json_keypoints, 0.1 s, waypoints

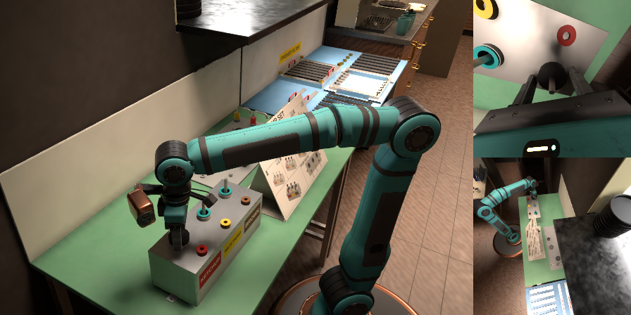R 454 322 948, 0 -1 -100, -52 85 -1, 64. Base. Camera -27 892 1666, 41 -73 -54, -86 -51 3
{"arm": {"points": [453.4, 322.2, 1067.7, 475.6, 285.8, 948.0, 431.9, 357.3, 947.5]}, "base": [0.0, 0.0, 0.000]}

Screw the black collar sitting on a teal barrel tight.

{"arm": {"points": [454.3, 321.3, 1067.6, 493.0, 306.1, 947.5, 415.1, 337.0, 947.7]}, "base": [0.0, 0.1, 0.000]}
